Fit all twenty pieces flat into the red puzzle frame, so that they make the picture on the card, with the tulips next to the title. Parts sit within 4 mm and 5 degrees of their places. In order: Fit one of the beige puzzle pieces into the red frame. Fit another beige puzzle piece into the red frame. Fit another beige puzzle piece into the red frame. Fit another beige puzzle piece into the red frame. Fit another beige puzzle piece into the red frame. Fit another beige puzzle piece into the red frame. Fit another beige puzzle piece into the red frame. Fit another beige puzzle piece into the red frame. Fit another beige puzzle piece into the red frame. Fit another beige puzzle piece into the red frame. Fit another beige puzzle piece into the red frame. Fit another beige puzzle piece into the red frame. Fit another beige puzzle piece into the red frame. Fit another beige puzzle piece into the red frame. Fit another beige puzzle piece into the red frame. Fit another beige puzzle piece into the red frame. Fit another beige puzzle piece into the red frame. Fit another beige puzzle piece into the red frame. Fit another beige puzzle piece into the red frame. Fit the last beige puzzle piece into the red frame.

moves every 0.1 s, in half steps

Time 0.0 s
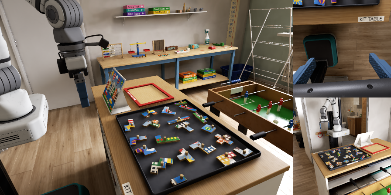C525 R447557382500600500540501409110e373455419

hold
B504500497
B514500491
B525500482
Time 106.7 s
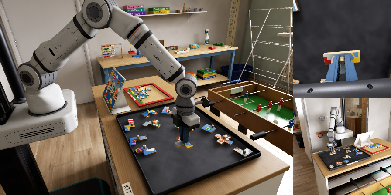C525 R529617405499600500547500412010e462497420

R477486616500472500500
R473494631502468500500
R470500637502468500500
R470500639500468502500
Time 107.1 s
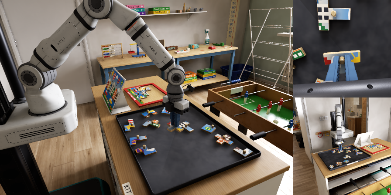C525 R523616431500600500565500424010e460490434

R470500639500468500500
R470500639502466500500
R470500639502466500500
R470500639502468502500
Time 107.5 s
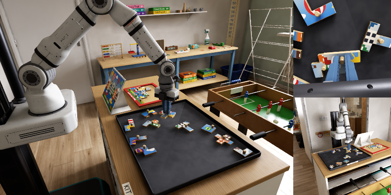C525 R517616459500600500581500441010e457487450

R471500641500468502500
R470500639500468500500
R470498639502466500500
R470500639502466500500
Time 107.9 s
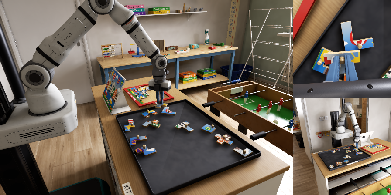C525 R511616484499600499591500458010e453486465

R472500639502468500500
R472500639500468500500
R470498639502468500500
R470498639502466500500
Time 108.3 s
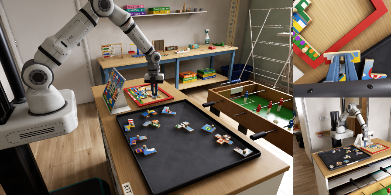C525 R505616515500600499599500483010e449489481

R470500639502466500500
R472500639500468502500
R472500639500468502500
R470500639502468500500
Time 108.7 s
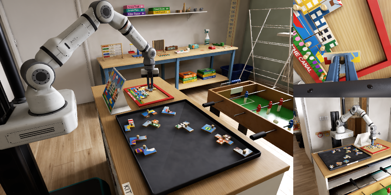C525 R499616543499600499600501506010e445496495

R470502639502466500500
R470504639502468500500
R472510635502468500500
R473514627502470500500
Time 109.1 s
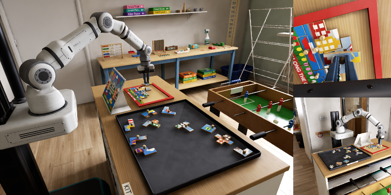C525 R492617571499600499596501529010e441508509

R478516604502476500500
R484516579502482500500
R490512548502488500500
R495508523
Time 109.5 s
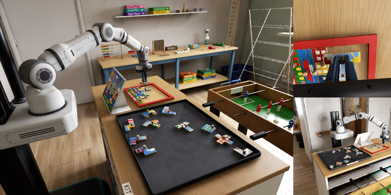C525 R489620585499600500592501540010e439521518

R499502508500498500500
R500500502
hold
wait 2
R500502500
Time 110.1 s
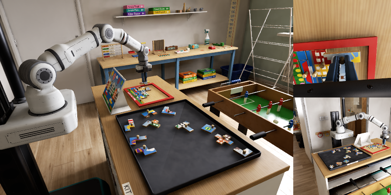C525 R489621586499600500591501540010e439522519

R500506500
R500510498498500500500
R500512498
R500512500
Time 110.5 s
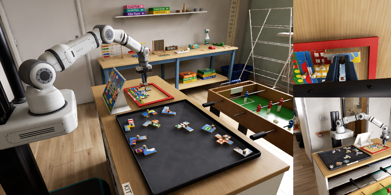C525 R489622586499600499591501540010e439524519

R500512500
R500510500
R500512500
R500510500
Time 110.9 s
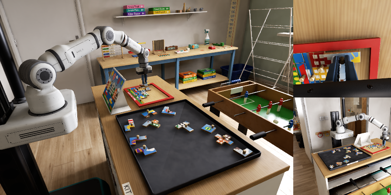C525 R489625586499600499591501540010e439525519

R500510500
R500506500
R500506500
R500506500
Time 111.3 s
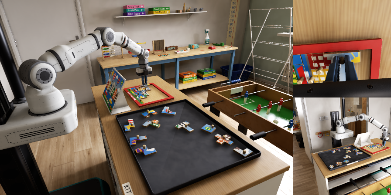C525 R489626586499600499591501540010e439526520

R498506498
R498506498
R498506500
R500506500500498500500
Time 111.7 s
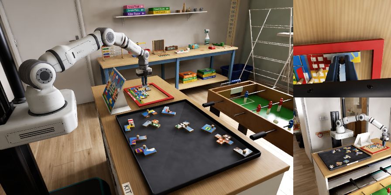C525 R489628586499600499591501540010e440527520

hold
R500500500
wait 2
R500500500500500500510
R500500500500500500509
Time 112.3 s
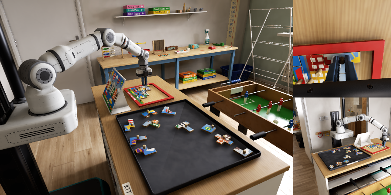C525 R489628586499600499591501541010e440527520

hold
hold
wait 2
R500498500
R500492500
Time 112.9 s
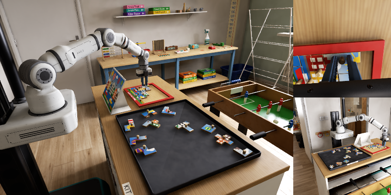C525 R489628586499600499591501541019e440527520

R500482500
R500470498
R501464492500502500500
R505462479500506500500
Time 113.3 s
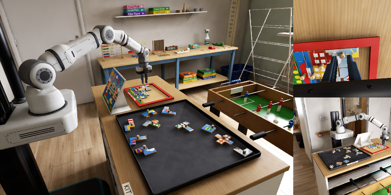C525 R489623585499600499592501540019e439524519

R513466460500512500509
R523472432500522500500
R534482407500530500500
R541490384500536500500
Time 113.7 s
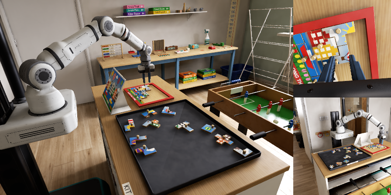C525 R495618570499600499597501525028e441513512

R543498371500540500500
R546500365500542500500
R546500365500542500500
R547500367500542500500
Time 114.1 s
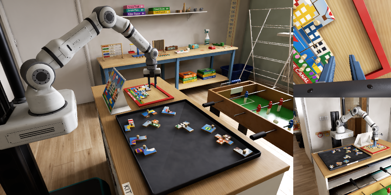C525 R504618543499600500600501496028e447502499

R547500367498540500500
R547498367498540500500
R546500365498542500500
R546498365500542500500
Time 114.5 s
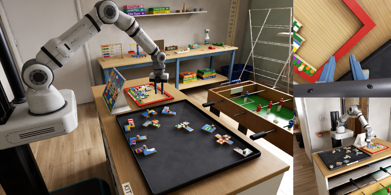C525 R514618516499600500594501467028e453497484

R546500365500542500500
R547500367500542500500
R547500367498542500500
R546498365498542500500
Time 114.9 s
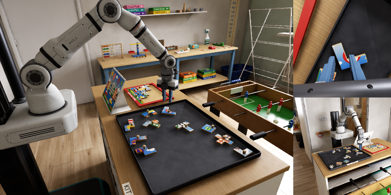C525 R524618489499600500581501441028e459495470

R546500365498540498500
R547504367500540498500
R547508369500540500500
R545512371500540500500
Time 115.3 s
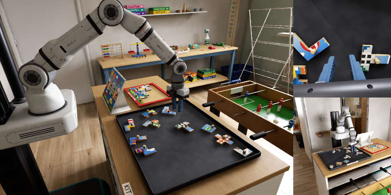C525 R533618466499600501563501423028e464497455

R539516384498536500500
R532518405498530500500
R523516432498522500500
R513512462500512498500
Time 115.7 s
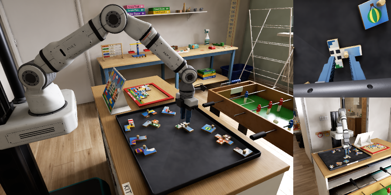C525 R540622446499600501545501411028e469503444

R506508483500506498500
hold
hold
hold
hold
